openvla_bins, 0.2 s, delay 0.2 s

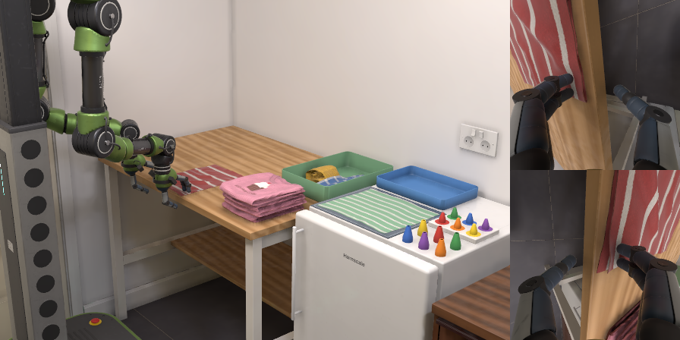R -275 100 2648, 38 60 71, 50 -78 39, 59, tips 0 -36 146, 12 39 147, -12 39 146. L -394 53 2786, 55 68 49, -73 67 -10, 58, tips 0 36 146, 12 -39 147, -12 -39 146. Base. Camera 956, 0 -94 -33

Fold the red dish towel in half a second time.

127 128 128 133 129 126 98 128 130 128 128 127 128 128 130 128 127 128 126 129 129 124 97 128 126 128 128 126 128 128 129 128 128 128 128
